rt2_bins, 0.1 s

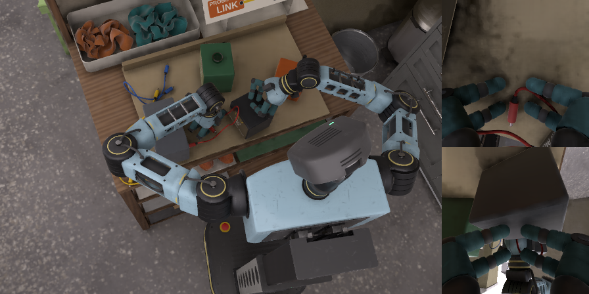R 400 51 1001, 0 64 -77, -100 0 0, 12, tips 19 -14 109, 19 14 109, -19 14 109, -19 -14 109. L 390 191 885, 0 0 -100, 63 -77 0, 23, tips 19 20 109, 19 -19 109, -19 -20 109, -19 19 109. Base. Camera -154 327 2285, 31 -11 -94, -16 -99 7

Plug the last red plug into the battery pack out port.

0 128 128 128 128 128 128 227 128 128 128 128 128 128 128 128 128 128 128 128 128 128 128 128 128 128 202 128 128 128 128 128 128 128 128 128 128 128 128 128 128 128
